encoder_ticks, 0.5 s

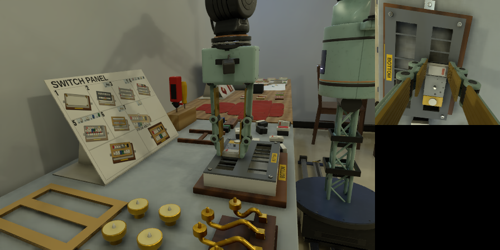R joints -67 74 61 0 44 -23, 416 916 80, 0 0 -100, 100 1 0, 43. Torso joints 345. Base. Camera 284 1505 304, 38 -89 -26, -92 -38 -5
1284,2895,2748,2047,2553,1781,43,345,0,0,2048

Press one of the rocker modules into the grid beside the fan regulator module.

1283,2892,2754,2047,2549,1781,56,344,0,0,2048
